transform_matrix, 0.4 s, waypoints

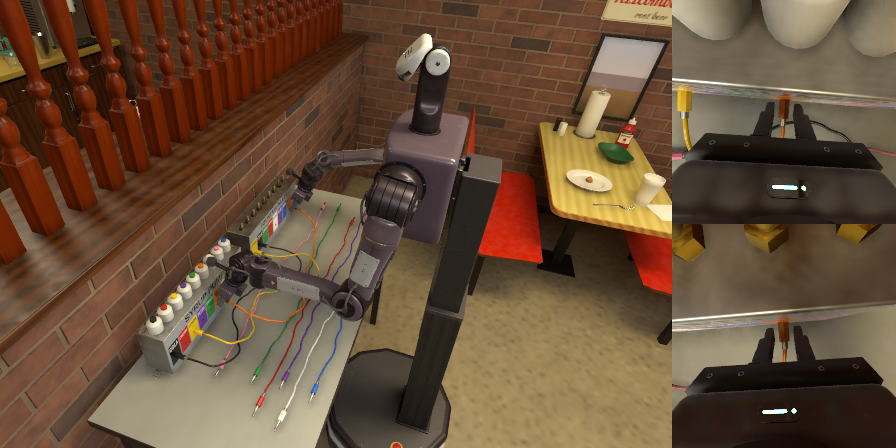R 589 -364 841, 42 1 -91, 3 -100 0, 27. L 576 218 843, 43 1 -90, 3 -100 0, 27. Base. Camera -48 1010 1878, 24 -76 -60, -94 -34 5
right matrix: 0.905 0.026 0.424 0.589 0.023 -1.000 0.011 -0.364 0.424 0.000 -0.906 0.841; gripper: 0.027
left matrix: 0.902 0.028 0.430 0.576 0.025 -1.000 0.013 0.218 0.430 -0.001 -0.903 0.843; gripper: 0.027
base: 0.000 0.000 0.000

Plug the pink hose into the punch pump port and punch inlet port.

right matrix: 0.774 -0.377 0.509 0.552 -0.314 -0.926 -0.209 -0.379 0.550 0.001 -0.835 0.884
left matrix: 0.800 0.465 0.379 0.534 0.419 -0.885 0.201 0.251 0.429 -0.002 -0.903 0.890
